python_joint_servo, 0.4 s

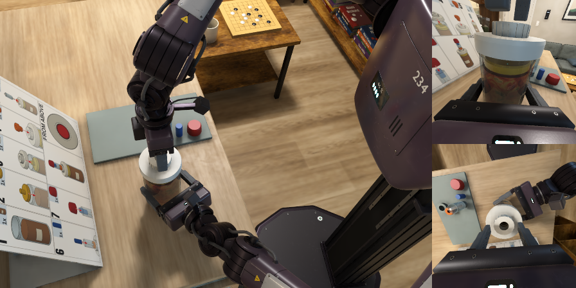R joints 107 15 -114 81 -73 19 149, 537 -62 187, 0 0 -100, -13 99 0, 60. L joints 33 33 -76 85 6 7 -137, 538 -63 59, 54 -82 -21, -83 -55 0, 85. Torso joints 800. Base. Camera 513 390 884, -12 -55 -83, -99 12 6
right.servo_j([1.873, 0.254, -1.995, 1.416, -1.268, 0.339, 2.593])
right.gripper.move(0.060)
left.servo_j([0.579, 0.568, -1.324, 1.489, 0.102, 0.126, -2.387])
left.gripper.move(0.085)
torso.move(0.800)
base.move(0.000, 0.000, 0.000)

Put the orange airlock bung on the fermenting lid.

right.servo_j([1.971, 0.422, -2.086, 1.571, -1.113, 0.375, 2.038])
right.gripper.move(0.050)
left.servo_j([0.580, 0.568, -1.324, 1.490, 0.101, 0.124, -2.386])
left.gripper.move(0.076)
